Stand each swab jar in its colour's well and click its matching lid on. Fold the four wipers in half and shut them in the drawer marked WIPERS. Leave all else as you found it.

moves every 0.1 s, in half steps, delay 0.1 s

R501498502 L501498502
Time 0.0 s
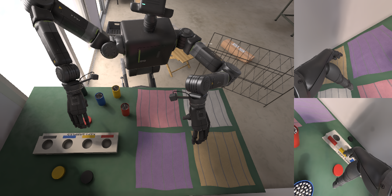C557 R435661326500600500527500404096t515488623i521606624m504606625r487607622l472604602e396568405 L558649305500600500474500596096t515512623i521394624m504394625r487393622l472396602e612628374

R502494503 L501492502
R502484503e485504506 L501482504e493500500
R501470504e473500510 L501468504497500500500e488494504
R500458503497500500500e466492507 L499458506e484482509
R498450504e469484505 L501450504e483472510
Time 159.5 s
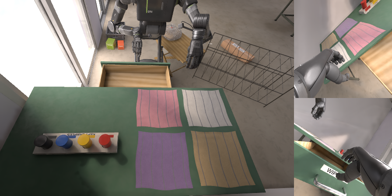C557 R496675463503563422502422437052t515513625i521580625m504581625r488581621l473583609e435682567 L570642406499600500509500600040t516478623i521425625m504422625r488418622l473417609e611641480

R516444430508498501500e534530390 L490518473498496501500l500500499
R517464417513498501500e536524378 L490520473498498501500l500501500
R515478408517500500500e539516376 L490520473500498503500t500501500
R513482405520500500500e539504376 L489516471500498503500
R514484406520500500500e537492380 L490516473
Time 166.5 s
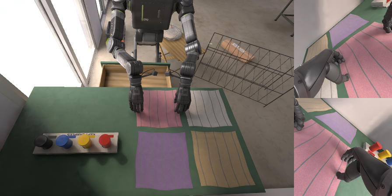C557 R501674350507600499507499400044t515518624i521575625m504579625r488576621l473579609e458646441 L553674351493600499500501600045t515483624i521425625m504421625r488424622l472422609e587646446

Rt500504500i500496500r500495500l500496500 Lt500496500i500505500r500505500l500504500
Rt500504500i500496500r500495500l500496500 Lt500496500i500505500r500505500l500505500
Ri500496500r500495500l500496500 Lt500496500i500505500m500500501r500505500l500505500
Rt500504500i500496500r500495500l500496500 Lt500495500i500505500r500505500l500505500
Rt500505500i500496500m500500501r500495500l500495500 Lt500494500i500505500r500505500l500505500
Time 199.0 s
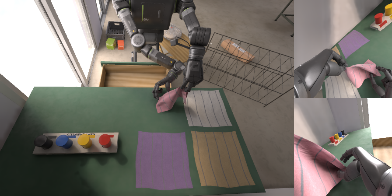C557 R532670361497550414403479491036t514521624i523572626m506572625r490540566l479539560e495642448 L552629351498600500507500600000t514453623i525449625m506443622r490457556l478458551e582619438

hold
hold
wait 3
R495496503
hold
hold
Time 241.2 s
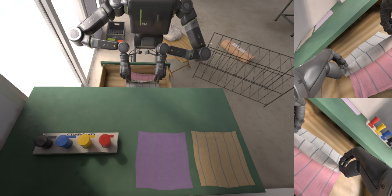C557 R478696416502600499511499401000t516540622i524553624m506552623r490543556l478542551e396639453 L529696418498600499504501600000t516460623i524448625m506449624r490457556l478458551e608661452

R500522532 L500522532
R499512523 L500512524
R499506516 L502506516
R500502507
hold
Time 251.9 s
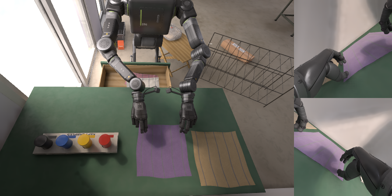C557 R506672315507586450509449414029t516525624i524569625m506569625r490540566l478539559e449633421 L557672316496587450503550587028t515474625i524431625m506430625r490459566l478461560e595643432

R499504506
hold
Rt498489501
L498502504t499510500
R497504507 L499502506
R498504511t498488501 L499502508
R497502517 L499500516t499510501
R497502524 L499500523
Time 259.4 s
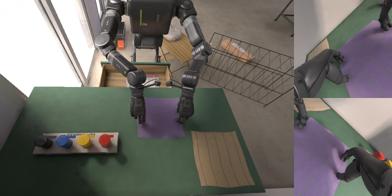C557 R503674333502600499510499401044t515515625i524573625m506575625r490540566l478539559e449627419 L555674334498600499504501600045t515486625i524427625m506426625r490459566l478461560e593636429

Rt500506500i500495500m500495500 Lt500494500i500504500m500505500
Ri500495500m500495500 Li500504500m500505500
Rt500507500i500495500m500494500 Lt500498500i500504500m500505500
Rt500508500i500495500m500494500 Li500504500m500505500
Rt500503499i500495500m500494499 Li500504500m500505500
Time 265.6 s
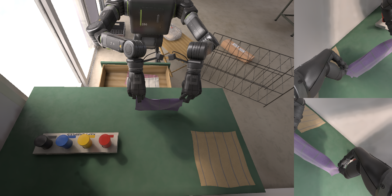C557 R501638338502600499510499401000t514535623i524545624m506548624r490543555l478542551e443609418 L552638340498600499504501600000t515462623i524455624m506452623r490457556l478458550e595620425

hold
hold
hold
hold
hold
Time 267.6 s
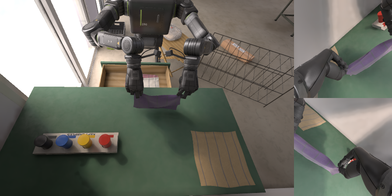C557 R498637344502600499510499401000t514535623i524545624m506548624r490543555l478542551e438610419 L548637346498600499504501600000t515462623i524455624m506452623r490457556l478458550e597621426

R473494556 L475494557e513506505
R473494556 L475496557e511506505
R475494557 L475494555e508504504
R476494556 L475496555
R475496555 L473496556
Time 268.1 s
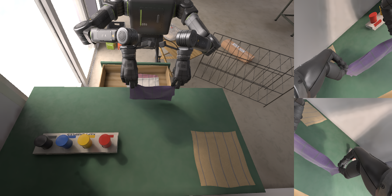C557 R492637358502600499510498401000t514535623i524545624m506548624r490543555l478542551e425612423 L542636360498600498504502600000t515462623i524455624m506452623r490457556l478458550e600624428

R475496555e458498520 L473496556
R473494556 L473494556
R475494557 L475494555
R475494555 L476494556
R476496556 L475496557
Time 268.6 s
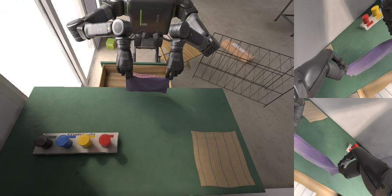C557 R485636372502600498510498401000t514535623i524545624m506548624r490543555l478542551e415613429 L536636373498600498504502600000t515462623i524455624m506452623r490457556l478458550e600626428

R476498556 L475498557e499490498
R480506554 L477508553e508480501
R482518550 L483518549e517480503
R489534543 L491534543e519492506
R494544536 L497544537e519508509
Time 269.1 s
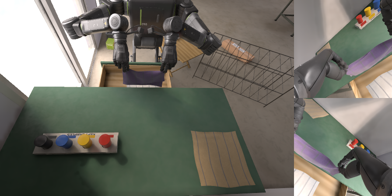C557 R480638385502600499510498401000t514535623i524545624m506548624r490543555l478542551e406614435 L530638386498600498504502600000t515462623i524455624m506452623r490457556l478458550e602624429

R499548530 L499548530e514522512
R501550529 L500552527e509530513
R500554527 L500554524
R500554524 L499554523
R500552520 L501554519
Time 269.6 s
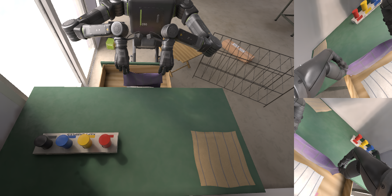C557 R479651391502600499510499401000t514535623i524545624m506548624r490543555l478542551e402620439 L530651393498600499504501600000t515462623i524455624m506452623r490457556l478458550e605629431

R502550516 L502552516
R501544512 L501546512
R501534509 L501536509
R501522504 L499524506
R501514504 L501514504
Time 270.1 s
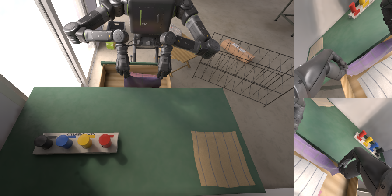C557 R479663394502600499510499401000t514535623i524545624m506548624r490543555l478542551e400626442 L530663396498600499504501600000t515462623i524455624m506452623r490457556l478458550e607636435

hold
hold
L501498502
hold
hold
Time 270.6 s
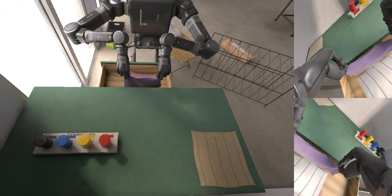C557 R479664395502600499510499401000t514535623i524545624m506548624r490543555l478542551e400627442 L530665396498600499504501600000t515462623i524455624m506452623r490457556l478458550e607637435

hold
R501502504 L500506507
R500508510 L500514514
R499514516 L501520522
R501514519 L501524526
R502514520 L500526527e506510508
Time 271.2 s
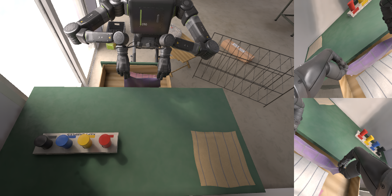C557 R479666396502600499510499401000t514535623i524545624m506548624r490543555l478542551e400628443 L530667398498600499504501600000t515462623i524455624m506452623r490457556l478458550e608639436

R501514522 L500526527
R498512518 L500522524
R500510514 L498520521
R503508508e498498501 L499516513
R501508502 L500514503
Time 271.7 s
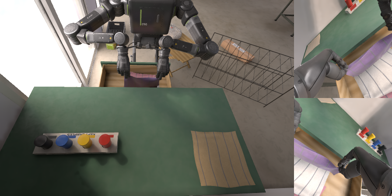C557 R479669400502600499510499401000t514535623i524545624m506548624r490543555l478542551e399630445 L529673404498600499504501600000t515462623i524455624m506452623r490457556l478458550e609642438

R501504494 L501512492
R502504489 L503512483
R503502483 L503510476
R503502480 L501510474
R502502482 L500508476
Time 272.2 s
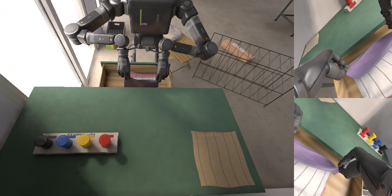C557 R479671398502600499510499401000t514535623i524545624m506548624r490543555l478542551e399630445 L529677402498600499504501600000t515462623i524455624m506452623r490457556l478458550e609643439

R502500486 L500506480
R501500492 L501504487
R500502497 L502502496
R500506507 L500504507
R500510517 L502506516
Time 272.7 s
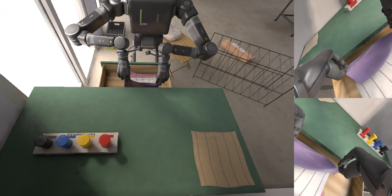C557 R480672395502600499510499401000t514535623i524545624m506548624r490543555l478542551e400630444 L529679397498600499504501600000t515462623i524455624m506452623r490457556l478458550e608644439

R500514527 L500512524
R498518536 L499516530
R499522540 L500520534
R499526543 L500520534
R499530543 L501522536e504512509
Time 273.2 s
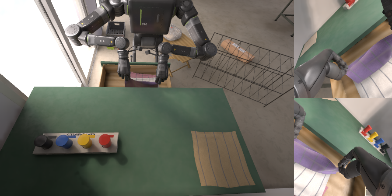C557 R479676401502600499510499401000t514535623i524545624m506548624r490543555l478542551e399633446 L529683402498600499504501600000t515462623i524455624m506452623r490457556l478458550e609646441

R500534544 L500524537e504512509
R500538544 L500528537
R500540544 L500528537
R499540543e493516517 L501528536
R499540543e494516516 L501530536
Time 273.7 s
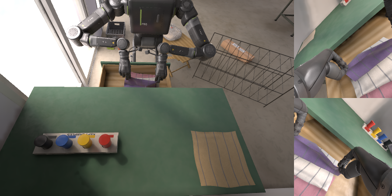C557 R479686412502600499510499401000t514535623i524545624m506548624r490543555l478542551e397638451 L529689411498600499504501600000t515462623i524455624m506452623r490457556l478458550e610650444

R499538543 L500528534
R499536540 L499526533
R500530534 L499518526
R500522527 L500514520m500503499
R500516520 L500510514
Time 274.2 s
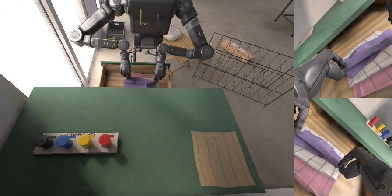C557 R478695421502600499510499401000t514535623i524545624m506548624r490543555l478542551e396642455 L529696419498600499504501600000t515462623i524455624m506452623r490457556l478458550e610655448

R501510512 L501506509
R502504506 L501502504
Lt501492497
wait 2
R500498503 L500498503
R499498506 L500500507
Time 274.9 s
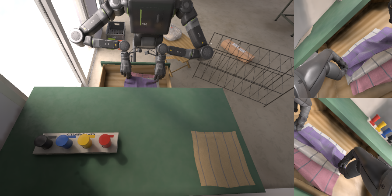C557 R478698424502600499510499401000t514535623i524545624m506548624r490543555l478542551e396644457 L529698421498600499504501600000t515462623i524455624m506453623r490457556l478458550e610656449

R501500512 L501502512
R500502517 L500502517
R502504523 L501504522
R500506524 L500504527e497504502
R500504524 L500506524
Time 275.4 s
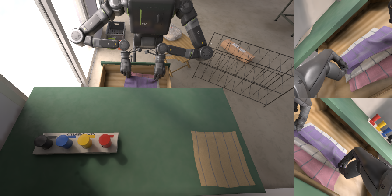C557 R478698427502600499510499401000t514535623i524545624m506548624r490543555l478542551e395645458 L529699424498600499504501600000t515462622i524455624m506453623r490457556l478458550e610658450

R500504520 L500502520
R500502514 L499504516
R501502509 L500502510
R502500506 L501500504
hold
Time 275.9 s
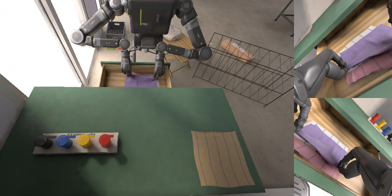C557 R478700431502600499510499401000t514535623i524545624m506548624r490543555l478542551e395646460 L528700429498600499504501600000t515462622i524455624m506453623r490457556l478458550e609659451

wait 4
R502498499 L502498499
hold
hold
R500498500
hold
hold
Rt502509497i498497499m500498499r500499501l500500501 Lt501494498i498502499m500500499r500501501l500500501
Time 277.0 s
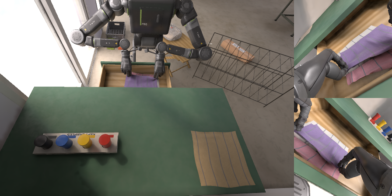C557 R478700431502600499510499401000t514535623i524545624m506548624r490543555l478542551e395647460 L528700428498600499504501600000t515462622i524455624m506453623r490457556l478458550e610659451

Rt501502499i501507501m500508500r500498504l500500503 Lt500502500i501493502m500492501r500502504
Rt501493501i501518502m500518502r500498507l500499505 Lt500510501i501482502m500482502r500502507l501502505
Rt501489501i501521502m500520502r500498508l501498504 Lt500514502i502479501m500481502r500502508l501502507
Ri500517500r500499504l501499503 Li500483500m500487501l501502506
Ri499509499r500500502l500500502 Li499491500l501501504
Rr500500502l500500502 Lr500500502l500500502
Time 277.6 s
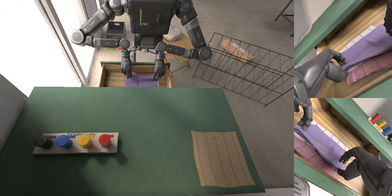C557 R478700431502600499510499401026t515526624i524566626m506568625r490540564l478540556e395646460 L528700428498600499504501600026t515474624i525434626m506433625r490460564l478461558e610659451

Ll500500501
hold
Rl500500501
hold
Rl501499501
R502496499l501499501 L503496500
R502492499 L502492499
R502488499 L500490497
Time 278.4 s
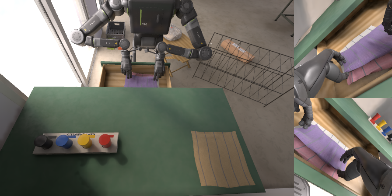C557 R478700431502600499510499401030t515524624i524569625m506569626r490540566l479539559e395646460 L529700428498600499504501600031t515476624i524431626m506431625r490460566l478461560e610659451

R500486497 L500488497
R501480492e499486488 L501482494
R501472484 L502472489
R503460473 L501458484
R502450464 L500446480
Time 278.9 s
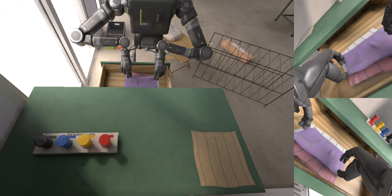C557 R478695429502600499510499401030t515524624i524569625m506569626r490540566l479539559e395644458 L529695427498600499504501600031t515476624i524431626m506431625r490460566l478461560e609657449

R504444458 L504438475e497470472
R506442454 L508436470e502464472
R509442454497500500500 L513436464497500500500e508462477
R512440455494500499500 L517438458496500501500e511464485
R516440457493500500500 L519440457493500500500e513464488
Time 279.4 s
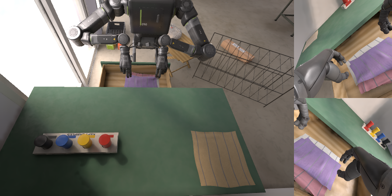C557 R480681418502600498510498401030t515524624i524569625m506569626r490540566l479539559e397638451 L530680419498600498504502600031t515476624i524431626m506431625r490460566l478461560e609650443

R516440457494500499500 L520442459493500500500e515464490
R516440457494500499500 L519442457493500500500e515464490
R517442456493500500500 L521444453493500500500e517464493
R521448453492500499500 L522450452493498500500
R522452452492500499500 L524454454493500500500
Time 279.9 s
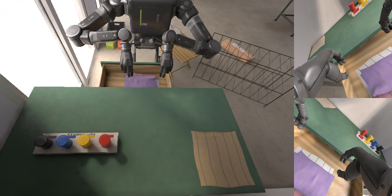C557 R484667406502600493510492401030t515524624i524569625m506569626r490540566l479539559e401632444 L535666407498600492504508600031t515476624i524431626m506431625r490460566l478461560e613641441

R522458455492500499500 L521460458493500500500
R519464462493500500500e520482476 L517466466493500500500
R513474474494500499500 L511476475
R507482483 L508484484496500501500
R504490492497500500500 L504490492
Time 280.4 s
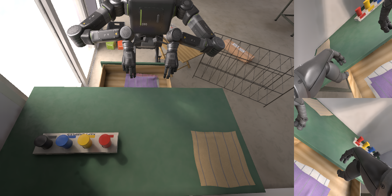C557 R488659396503599487510487401030t515524624i524569625m506569626r490540566l479539559e406628438 L539658398498599487504513599031t515476624i524431626m506431625r490460566l478461560e616635441

hold
hold
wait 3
R500498503 L501498504
hold
L500498503
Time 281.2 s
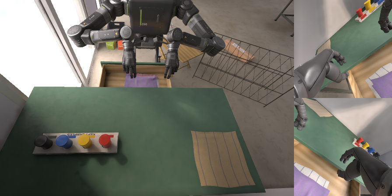C557 R488658395503599486510486402030t515524624i524569625m506569626r490540566l479539559e406628437 L540658397498599486504514599031t515476624i524431626m506431625r490460566l478461560e617635441

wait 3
R503498498 L503498498
R506498491 L507498493497500500500
R515498480497500500500 L515500480
R521500470494498499500 L520502469496500501500
R529502457493498500500 L527502456494500502500
